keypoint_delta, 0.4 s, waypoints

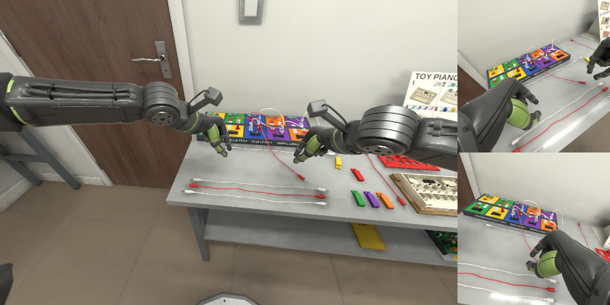R 194 332 352, -36 93 11, 29 -1 96, 2, tips 15 35 125, 16 60 125, 6 44 74, -10 40 66, -21 39 60. L -7 325 375, 42 90 -15, -28 -4 -96, 7, tips 14 -30 123, 17 -60 128, 6 -44 72, -10 -40 64, -22 -40 57. Base. Head 6 42. Camera 467, 0 67 74, 100 0 0

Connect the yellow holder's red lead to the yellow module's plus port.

R535531487507498532513498520t500508500i501492500m500500500r500500499l500500500 L608537522494485454514487458t501502501i499493498m500500502r500500502l500500501 B500500500
